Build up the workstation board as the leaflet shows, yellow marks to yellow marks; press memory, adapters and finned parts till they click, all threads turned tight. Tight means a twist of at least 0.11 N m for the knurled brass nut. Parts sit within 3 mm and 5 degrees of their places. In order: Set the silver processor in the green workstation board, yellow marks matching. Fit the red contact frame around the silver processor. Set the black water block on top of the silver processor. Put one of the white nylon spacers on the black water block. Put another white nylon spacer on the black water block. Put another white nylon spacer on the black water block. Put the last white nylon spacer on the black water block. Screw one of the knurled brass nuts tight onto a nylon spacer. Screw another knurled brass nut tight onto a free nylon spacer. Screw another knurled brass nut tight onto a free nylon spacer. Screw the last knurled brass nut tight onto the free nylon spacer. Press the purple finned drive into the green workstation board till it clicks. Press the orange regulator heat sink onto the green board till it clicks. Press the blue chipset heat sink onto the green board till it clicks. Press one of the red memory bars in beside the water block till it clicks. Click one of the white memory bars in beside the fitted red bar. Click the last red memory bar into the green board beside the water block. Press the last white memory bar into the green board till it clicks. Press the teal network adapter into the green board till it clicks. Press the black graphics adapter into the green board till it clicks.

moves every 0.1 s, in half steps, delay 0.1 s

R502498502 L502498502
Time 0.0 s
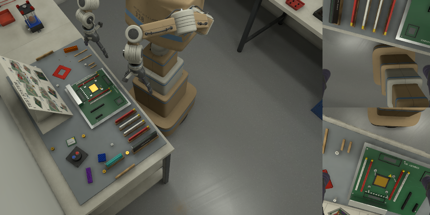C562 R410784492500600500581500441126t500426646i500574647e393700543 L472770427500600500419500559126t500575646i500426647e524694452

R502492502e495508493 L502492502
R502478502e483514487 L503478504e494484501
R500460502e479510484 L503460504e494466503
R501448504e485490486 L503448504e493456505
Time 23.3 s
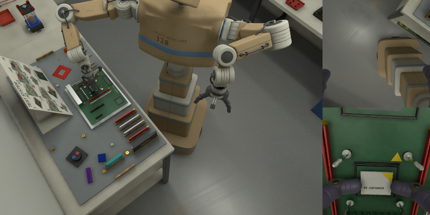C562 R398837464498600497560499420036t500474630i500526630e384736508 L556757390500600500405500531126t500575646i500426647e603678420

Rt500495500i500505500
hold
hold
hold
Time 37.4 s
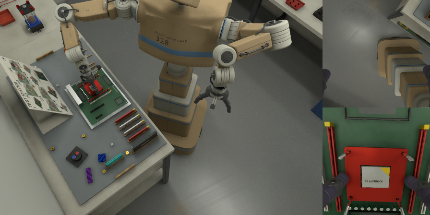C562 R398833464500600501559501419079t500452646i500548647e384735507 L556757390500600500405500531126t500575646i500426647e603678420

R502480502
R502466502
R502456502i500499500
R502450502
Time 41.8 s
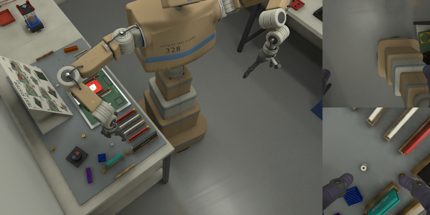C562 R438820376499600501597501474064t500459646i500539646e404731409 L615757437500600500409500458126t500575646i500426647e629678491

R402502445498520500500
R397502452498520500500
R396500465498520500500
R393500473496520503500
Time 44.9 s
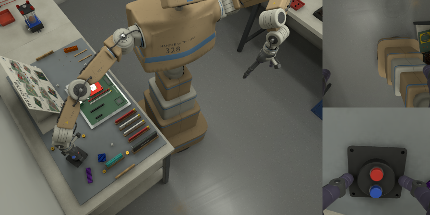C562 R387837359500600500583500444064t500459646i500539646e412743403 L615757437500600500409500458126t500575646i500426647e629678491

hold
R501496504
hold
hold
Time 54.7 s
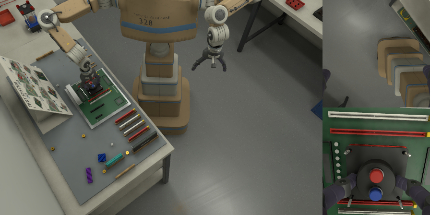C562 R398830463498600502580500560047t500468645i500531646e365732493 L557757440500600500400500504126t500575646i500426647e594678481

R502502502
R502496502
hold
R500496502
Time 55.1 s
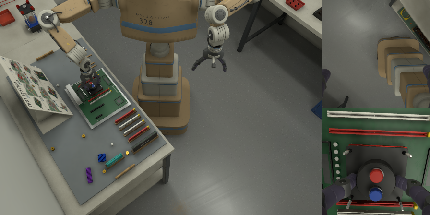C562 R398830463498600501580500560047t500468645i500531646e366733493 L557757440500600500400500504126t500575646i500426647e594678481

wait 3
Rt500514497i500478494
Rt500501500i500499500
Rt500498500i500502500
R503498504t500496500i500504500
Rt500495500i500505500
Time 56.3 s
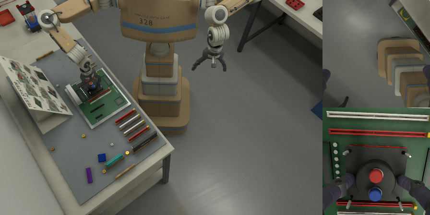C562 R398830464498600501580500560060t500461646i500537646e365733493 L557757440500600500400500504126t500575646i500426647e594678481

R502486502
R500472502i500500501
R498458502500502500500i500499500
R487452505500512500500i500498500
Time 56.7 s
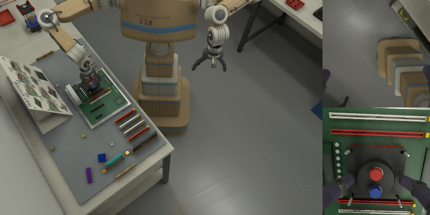C562 R398828464498600501580500560062t500461646i500540646e365731494 L557757440500600500400500504126t500575646i500426647e594678481

R467456506500528500500
R443470509500546500500t500512500i500489500
R419488511500566500500i500488500
R401500513498580500500t500512500i500488500
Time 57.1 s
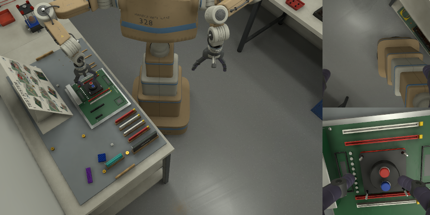C562 R391820465499600501590500544057t500464646i500537647e361728501 L557757440500600500400500504126t500575646i500426647e594678481

R395504514498584500500t500507500i500488500
R395502514498584502500i500495500
R393500514500586502500t500505500i500495500
R395502516498584502500t500504499i500495498
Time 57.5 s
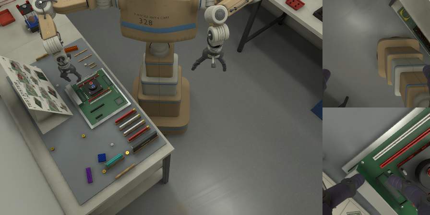C562 R369821467500600501599500485031t500476646i500523647e357730513 L557757440500600500400500504126t500575646i500426647e594678481

R397510515498582502500t500511496i500483494
R413516512498572502500t500505499i500492498
R430524509498558502500t500511496i500483494
R456524506498538502500t500495503i500508504
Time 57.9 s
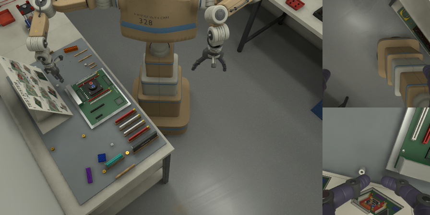C562 R348823470501600500574500433011t500485643i500512643e356731518 L557757440500600500400500504126t500575646i500426647e594678481

R478518504500518502500
R493510503500506502500i500512504
hold
hold
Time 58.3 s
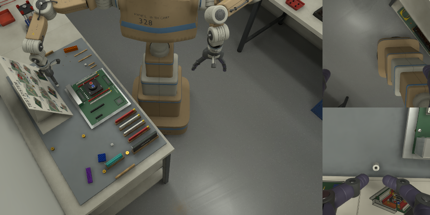C562 R341828471500600501560500420021t500481646i500518646e356733516 L557757440500600500400500504126t500575646i500426647e594678481

Rt500499500
hold
R502502502
R502510502
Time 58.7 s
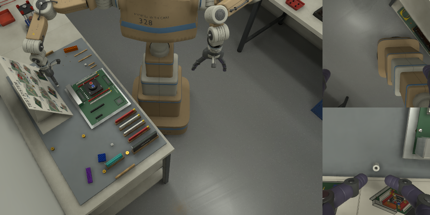C562 R341828471500600500561500421024t500479646i500520646e356733516 L557757440500600500400500504126t500575646i500426647e594678481

R502522502498502500500e502502487
R502534502
R502538500
R502536502
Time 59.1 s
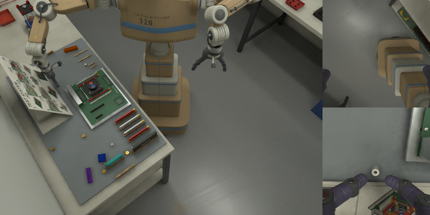C562 R341834471500600500560500420024t500479646i500520646e356733514 L557757440500600500400500504126t500575646i500426647e594678481

R502528502
R501520504
R502510502
hold
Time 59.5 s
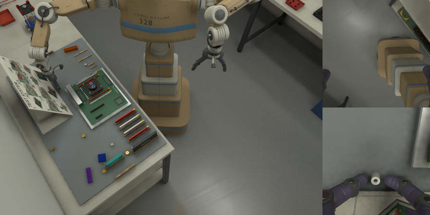C562 R341840471500600500560500420024t500479646i500520646e357736511 L557757440500600500400500504126t500575646i500426647e594678481

hold
hold
Rt500506500i500496500
hold
hold
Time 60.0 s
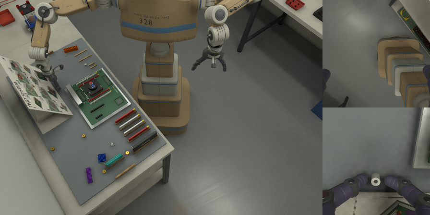C562 R341840471500600500560500420022t500480647i500518646e358736511 L557757440500600500400500504126t500575646i500426647e594678481

Rt500507499i500496500
Rt500507499i500496500
Ri500496500
Rt500505498i500497499
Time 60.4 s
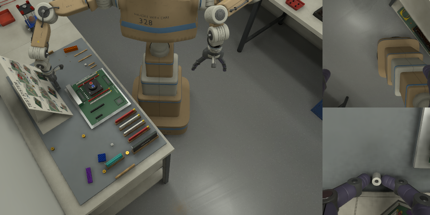C562 R341840471499600500560500420014t500484647i500514646e358736511 L557757440500600500400500504126t500575646i500426647e594678481

Rt500508497i500491497
Rt500512495i500485494
Rt500512495i500483493
R502492502
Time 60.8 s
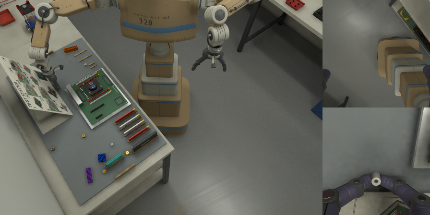C562 R341841471500600500560500420007t500488646i500511646e358736511 L557757440500600500400500504126t500575646i500426647e594678481

R503486504t500510496i500487494
R507472503500496500500t500506498i500493497
R513454502500490500500t500505499i500494498
R526442499500476500500i500494498
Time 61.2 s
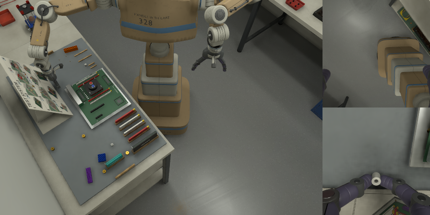C562 R342837471500600500562500421007t500488646i500511646e357735512 L557757440500600500400500504126t500575646i500426647e594678481

R544434498500456500500t500506498i500493497
R564432496500436500500t500507497i500491496
R580436493500422500500t500508496i500489495
R588446492502416500500t500509496i500487494
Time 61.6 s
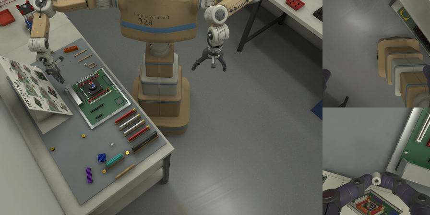C562 R352824469500600499585500448007t500488646i500512646e356731518 L557757440500600500400500504126t500575646i500426647e594678481

R588458494502412500500t500510496i500485494
R590472491502410500500t500511496i500484493
R592486491502410500500e509486460
R590494493502412500500t500511495i500484493e512486453
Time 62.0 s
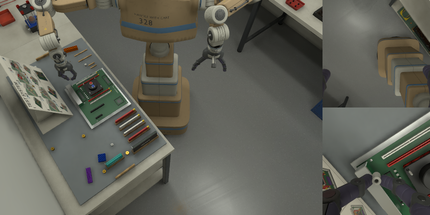C562 R370817467499600499600501510006t500489646i500511646e356729516 L557757440500600500400500504126t500575646i500426647e594678481

R592496493500410498500t500509496i500486494
R590500493500410498500t500507497i500488495
R588502492500412498500t500506497i500490496
R590508493502412500500t500505498i500491497
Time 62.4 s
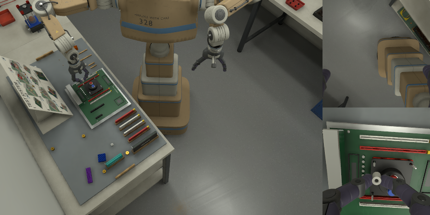C562 R389817465500600499573501568007t500488646i500511646e359727506 L557757440500600500400500504126t500575646i500426647e594679481

R588510494500414500500t500504498i500493497
R580514493500420500500
R566516496500436498500t500506498i500491497e537502446
R546514497500456498500t500505498i500493498
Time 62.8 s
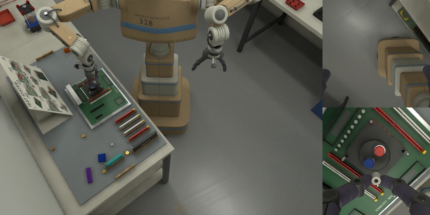C562 R406820463499600500521500598008t500487646i500511646e366728492 L557757440500600500400500504126t500575646i500426647e594679481

R524512500500476500500t500506498i500493497
R511508502500490500500t500505498i500493497
hold
hold
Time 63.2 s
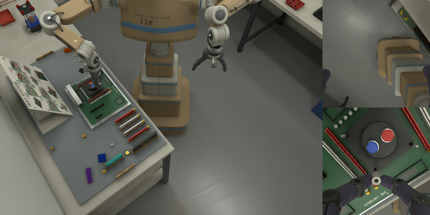C562 R411823462500600500505500600008t500488646i500511646e371728486 L557757440500600500400500505126t500575646i500426647e594678481

hold
R502498502
R504500499
R504504499
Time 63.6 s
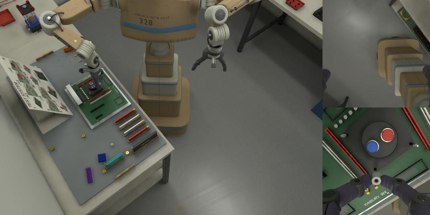C562 R411823462500600500505500600008t500488646i500511646e370729486 L557757440500600500400500504126t500575646i500426647e594678481

R502506502
R502508502
R500508502
R500508502
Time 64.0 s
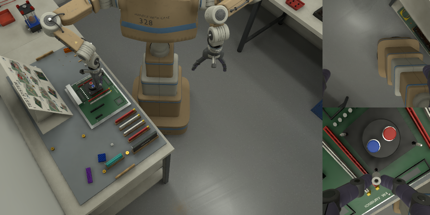C562 R411825462500600500505500600008t500488646i500511646e371730485 L557757440500600500400500504126t500575646i500426647e594678481

R500508502
R500506502
R500506502
R502508502
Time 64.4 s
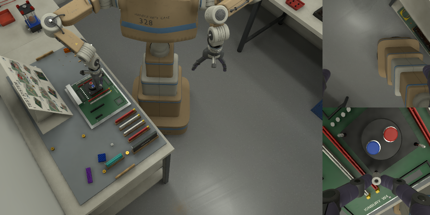C562 R411827462500600500505500600008t500488646i500512646e371731485 L557757440500600500400500504126t500575646i500426647e594678481

R502508502
R500508502
R501508504
R501508504
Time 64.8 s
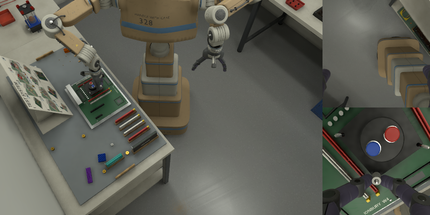C562 R411829462500600500505500600008t500488646i500512646e372732485 L557757440500600500400500504126t500575646i500426647e594678481

R500508502
R500504502
R500496502t500506498i500492497
Rt500507497i500490496
hold
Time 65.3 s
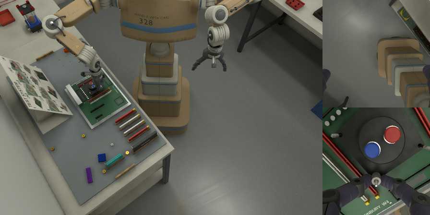C562 R411830462500600500505500600007t500488646i500511646e372733485 L557757440500600500400500504126t500575646i500426647e594678481

R502498502
hold
hold
Rt500505498i500491497
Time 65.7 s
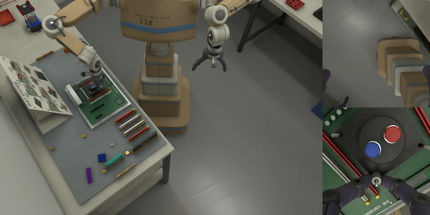C562 R411830462500600500505500600007t500488646i500511646e372733485 L557757440500600500400500504126t500575646i500426647e594678481

Rt500502499i500496499
Rt500499500i500501500
Rt500498500i500503500
Rt500497500i500504500
hold
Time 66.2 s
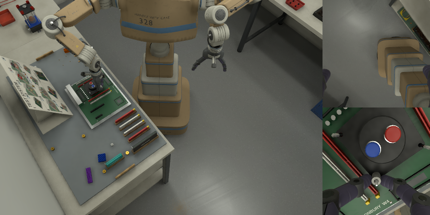C562 R411830462500600500505500600010t500486646i500513646e372733485 L557757440500600500400500504126t500575646i500426647e594678481

Rt500498500
Rt500498500
Ri500501500
R500490502i500502500
R500478502t500499500
R500464502i500501501
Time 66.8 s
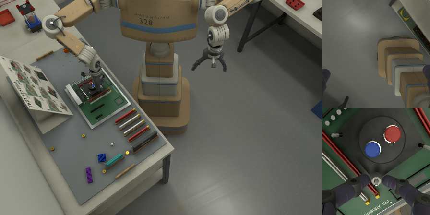C562 R411830462500600500505500600017t500483646i500516646e372733485 L557757440500600500400500504126t500575646i500426647e594678481

R501452504t500497500i500503501
R502454502
R500464502
R500478502
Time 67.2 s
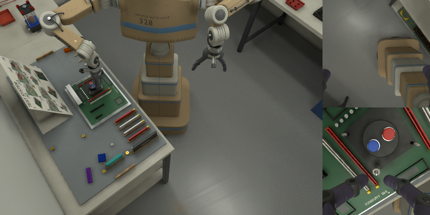C562 R411822462500600499505501600022t500480646i500518647e370729486 L557757440500600500400500504126t500575646i500426647e594678481

R502488502500498500500
hold
hold
hold
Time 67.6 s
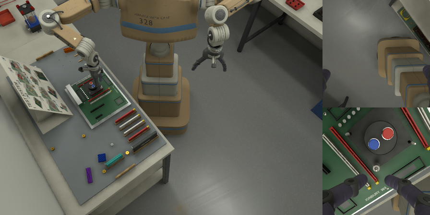C562 R411819462500600500504500600023t500480646i500519647e370727487 L557757440500600500400500504126t500575646i500426647e594678481

hold
hold
R501498504
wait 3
B497497500
B490492500
B481484500
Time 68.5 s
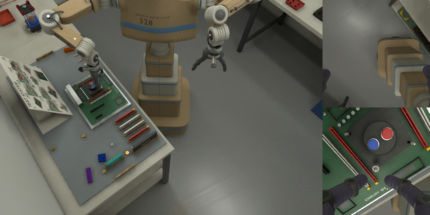C562 R411819462500600500504500600023t500480646i500519647e370727487 L557757440500600500400500504126t500575646i500426647e594678481

B472477499
B464471499
B458466499
B456463500
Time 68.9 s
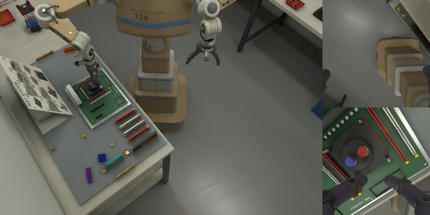C562 R403819474500600500505500600024t500480646i500519647e361727499 L548757451500600500400500505126t500575646i500426647e585678493

B453461499
B454462499
B456463499
B460467500
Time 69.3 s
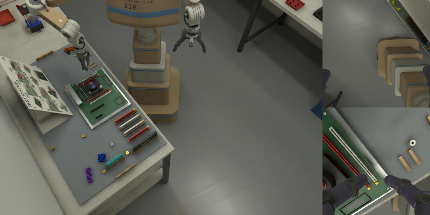C562 R387819494500600500505500600024t500480646i500519647e346727518 L533757471500600500400500505126t500575646i500426647e570678512

B467473499
B475479499
B484486500
B493494500
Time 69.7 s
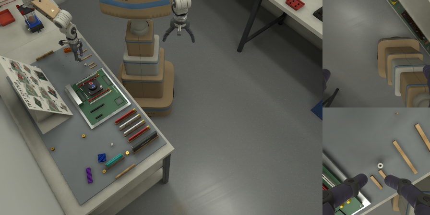C562 R376819509500600500505500600024t500480646i500519647e335727533 L521756486500600500400500505126t500575646i500426647e559678526

hold
hold
hold
hold
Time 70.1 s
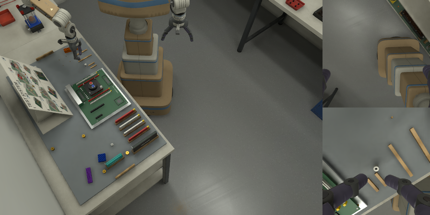C562 R375819510500600500505500600024t500480646i500519647e334727535 L521757487500600500400500505126t500575646i500426647e557678528

hold
hold
hold
R490496502500504500500
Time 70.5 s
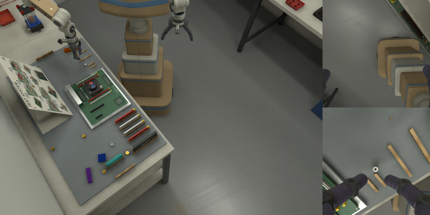C562 R375819511500600500505500600024t500480646i500519647e334727535 L520757487500600500400500505126t500575646i500426647e557678528

R474494501500508498500
R449492499499518494500
R426492496499526492500
R403492494499532492500
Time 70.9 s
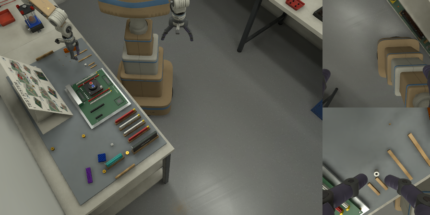C562 R369819510502600500511500599024t500480646i500519647e330727540 L520757487500600500400500505126t500575646i500426647e558678528

R389492494496536491500
R387492495496538491500
R387494495496538491500
R389496494495536493500
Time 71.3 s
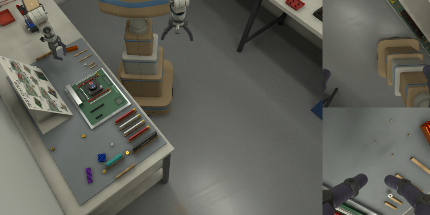C562 R347818509509600497536500593024t500480646i500519647e322729557 L520757487500600500400500505126t500575646i500426647e558678528

R389496494495538493500
R387496493495540493500
R391498492493538495500
R397510495493534495500
